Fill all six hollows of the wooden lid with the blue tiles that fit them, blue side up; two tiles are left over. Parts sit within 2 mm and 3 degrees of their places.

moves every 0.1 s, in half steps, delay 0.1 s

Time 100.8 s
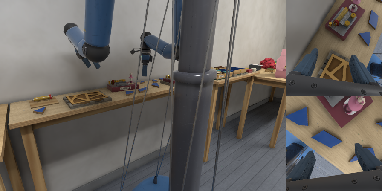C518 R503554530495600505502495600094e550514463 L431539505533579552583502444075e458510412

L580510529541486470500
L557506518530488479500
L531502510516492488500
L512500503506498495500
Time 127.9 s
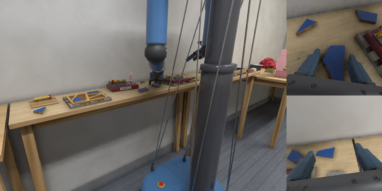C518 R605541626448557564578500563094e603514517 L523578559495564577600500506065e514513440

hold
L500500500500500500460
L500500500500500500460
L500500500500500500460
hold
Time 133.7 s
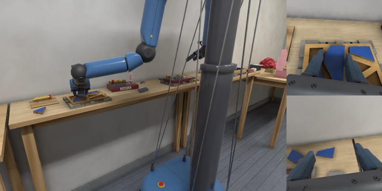C518 R605541627448557564578500563094e603514517 L410573480469564571592500540050e503513455

L500504500
L500506500
L500506500
hold
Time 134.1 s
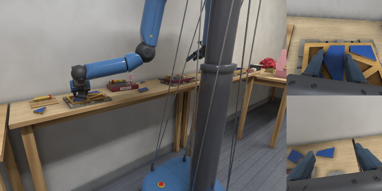C518 R605541627448557564578500563094e603514517 L410574480469564571592500540050e503513455

hold
L500502500500500500526
hold
hold
hold
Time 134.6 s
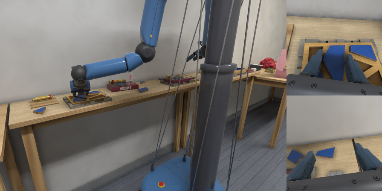C518 R605541627448557564578500563094e603514517 L410574480469564570592500540068e503513455

hold
hold
L500494500
L500484500
L490472489500494500500
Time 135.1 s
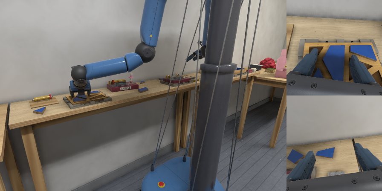C518 R605541627448557564578500563094e603514517 L410573480469564571592500540076e503513455

L473460471500480500500
L451462446500462500500
L429474418500446500500
L416484400500438500500
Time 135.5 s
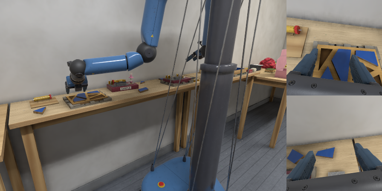C518 R605541627448557564578500563094e603514517 L402566471456564562581500558076e504514454

L413490393500438500500
L417500393500440500500
L422510393500442500500
L438520414498454501500
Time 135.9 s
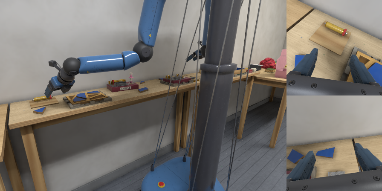C518 R605541627448557564578500563094e603514517 L384565448433564537547499588076e497512451

L464528446498470501500
L484526474498484501500
hold
hold
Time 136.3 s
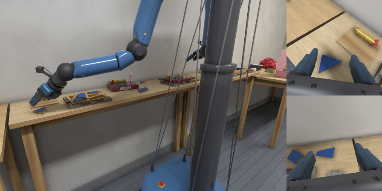C518 R605541627448557564578500563094e603514517 L376570437426564523529500596076e493511449

hold
hold
L490516502
L481532507
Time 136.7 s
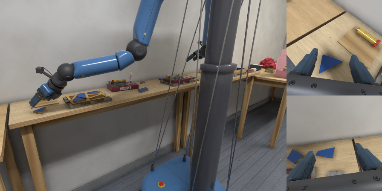C518 R605541627448557564578500563094e603514517 L376570437426564522529500596076e491510449

L485538507
L495534503499498498500
L500520500
L500504500500500500500
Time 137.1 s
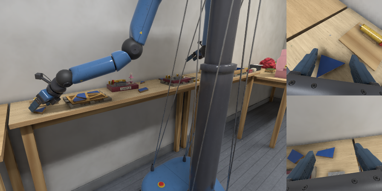C518 R605541627448557564578500563094e603514517 L374578438427565522528500596076e487509448

hold
hold
L500500500500500500460
L500500500500500500460
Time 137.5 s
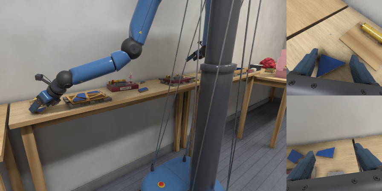C518 R605541627448557564578500563094e603514517 L374578438427564522528500596076e487509448

L500500500500500500460
hold
hold
L500498500500500500460
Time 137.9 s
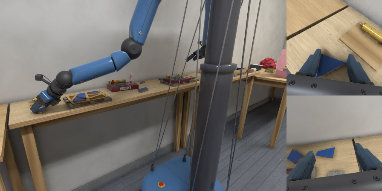C518 R605541627448557564578500563094e603514517 L374578438427564522528500596060e487509448

L500498500500500500490
L500488500500500500490
L504478503500502500490
L517464518500508500500
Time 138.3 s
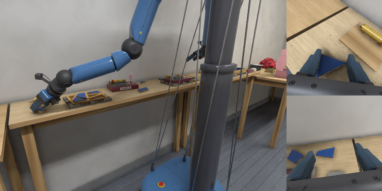C518 R605541627448557564578500563094e603514517 L374575439427564522529500596060e488509448

L535454537500516500500
L563458565500530500500
L584468586500540500500
L596478597502544499500
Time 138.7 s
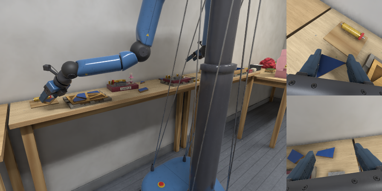C518 R605541627448557564578500563094e603514517 L387567452433565536548501588060e501513453

L601486599502548499500
L603492598502550499500
L602494596502550499500
L601500594503550501500
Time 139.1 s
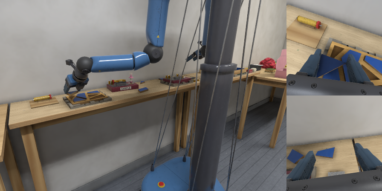C518 R605541627448557564578500563094e603514517 L409564473450565557576500566060e515515457

L598510587503550501500
L574522565503538501500
L547532540500526500500
L522526519
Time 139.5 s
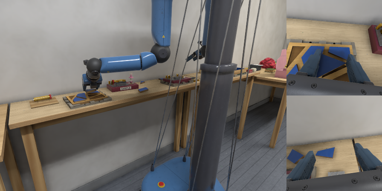C518 R606541627448557564578500563094e603514517 L425569487468565569591500542060e521514458

L506514504
hold
hold
hold
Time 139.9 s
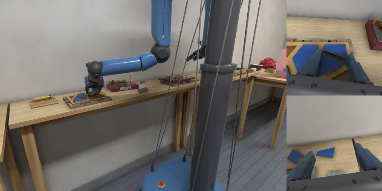C518 R605541627448557564578500563094e603514517 L426570488469565570591500540060e521514458

L500504500
L498510501503500501500
L498510501
L499508498500500500500
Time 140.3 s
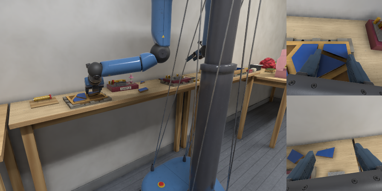C518 R605541627448557564578500563094e603514517 L426572488469564570591500540060e521514458

L499506498
L500506500
L501506502
L500504500
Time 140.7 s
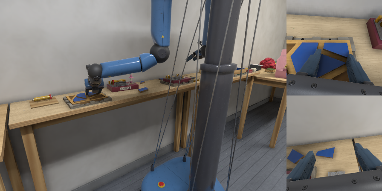C518 R605541627448557564578500563094e603514517 L426574488469564570591500540060e520514458

L500502500
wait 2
L500500500500500500510
L500500500500500500507
hold
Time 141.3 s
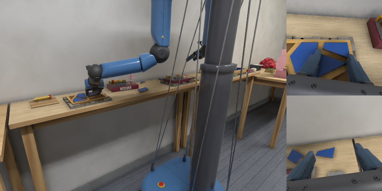C518 R605541627448557564578500563094e603514517 L426574488469564570591500540060e520514458

hold
L500498500
L500488500
L501476502500502500500
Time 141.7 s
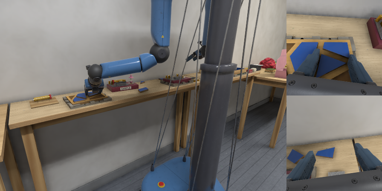C518 R605541627448557564578500563094e603514517 L426573488469564570591500540067e520514458

L507458515494512507500
L513440533487524515500
L525436563478542528500
L534442588470560540500
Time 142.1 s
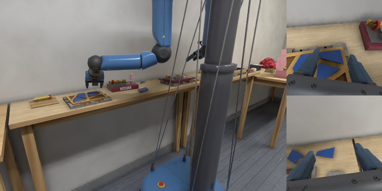C518 R605541626448557564578500563094e603514517 L429561496474568569596515522067e524514458

L539452592466570546500
L539464588466570551500
L540472585467570553500
L540478581469570552500
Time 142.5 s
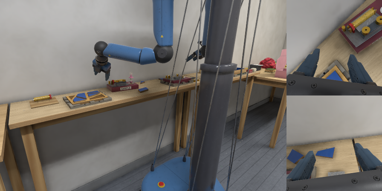C518 R605541627448557564578500563094e603514517 L437553516481577561580548464067e524514455

L540482576469570552500
L541486574469570552500
L543490573469568552500
L544494572470568554500
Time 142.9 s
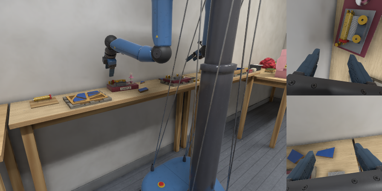C518 R605541627448557564578500563094e603514517 L446550532478583551526555421067e521514454

L547496568469570552500
L550500565468570550500
L552504564466570549500
L553504561463568548500
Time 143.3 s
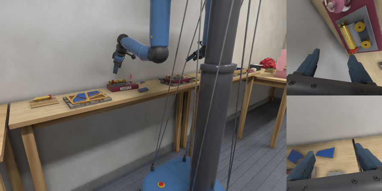C518 R605541627448557564578500563094e603514517 L457550547470585543461530413067e518515456

L555506556462568546500
L556510549459568545500
L557512542457568544500
L554512536453566542500
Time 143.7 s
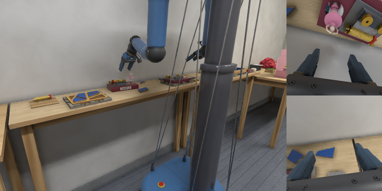C518 R605541627448557564578500563094e603514517 L469552559459585534419484443067e515514463

L553512528451566541500
L551514525450564539500
L549514524449564537500
L546514523445564534500
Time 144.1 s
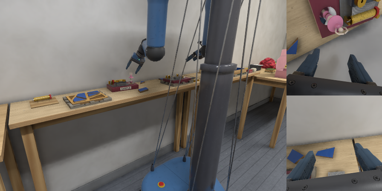C518 R605541627448557564578500563094e603514517 L481555565448582524416446501067e516514471

L541516521443562533500
L537516523440562532500
L532516522439560530500
L531518523437560530500
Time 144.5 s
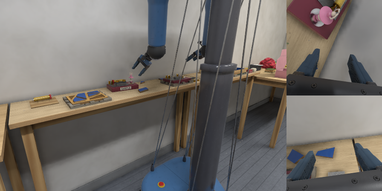C518 R605541627448557564578500563094e603514517 L489559570437576515446443562067e519511482

L529520524436560528500
L524520524435558526500
L522526523434556524500
L519532522439550522500
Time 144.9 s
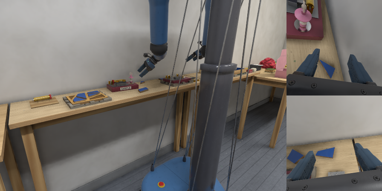C518 R605541627448557564578500563094e603514517 L495564575427568508491479597067e523507493

L513534514458534515500
L507530506478518506500
L500518500492506502500
L499506498
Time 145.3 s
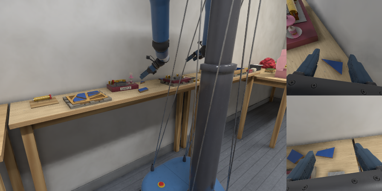C518 R605541627448557564578500563094e603514517 L496570577423564507509500600067e526504500

hold
hold
L492516502500500500504
L483532501
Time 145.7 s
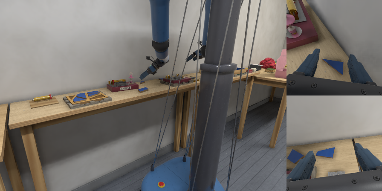C518 R605541626448557564578500563094e603514517 L496571577423564507509500600067e526503501

L486536502
L494532501
L498518501
hold
